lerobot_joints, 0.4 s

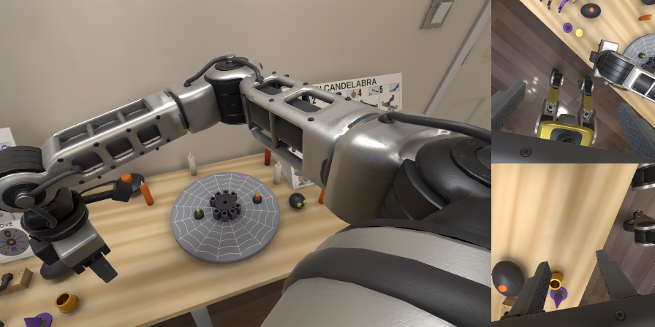R joints 86 20 -97 97 -95 83 -13, 416 -35 918, 0 -1 -100, -100 -1 0, 55. L joints 151 11 -122 72 -31 99 -132, 399 64 1299, 0 0 -100, 0 -100 0, 110. Torso joints 436. Base. Head -48 41. Camera 96 -62 1318, 50 -56 -66, -74 -67 0
{"right_j1.pos": 85.8, "right_j2.pos": 20.4, "right_j3.pos": -96.9, "right_j4.pos": 97.3, "right_j5.pos": -95.1, "right_j6.pos": 82.7, "right_j7.pos": -13.4, "right_grip.pos": 50, "left_j1.pos": 151.2, "left_j2.pos": 11.4, "left_j3.pos": -122.1, "left_j4.pos": 71.9, "left_j5.pos": -30.6, "left_j6.pos": 99.3, "left_j7.pos": -132.4, "left_grip.pos": 100, "t1.pos": 436.5, "forward.pos": 0.0, "left.pos": 0.0, "turn_left.pos": 0.0, "pan.pos": -48.0, "tilt.pos": 41.2}

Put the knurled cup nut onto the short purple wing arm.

{"right_j1.pos": 81.8, "right_j2.pos": 2.9, "right_j3.pos": -97.6, "right_j4.pos": 71.4, "right_j5.pos": -95.7, "right_j6.pos": 79.7, "right_j7.pos": -36.4, "right_grip.pos": 50, "left_j1.pos": 151.2, "left_j2.pos": 11.4, "left_j3.pos": -122.1, "left_j4.pos": 71.9, "left_j5.pos": -30.5, "left_j6.pos": 99.3, "left_j7.pos": -132.4, "left_grip.pos": 100, "t1.pos": 436.4, "forward.pos": -0.2, "left.pos": 0.0, "turn_left.pos": 0.0, "pan.pos": -48.0, "tilt.pos": 41.2}
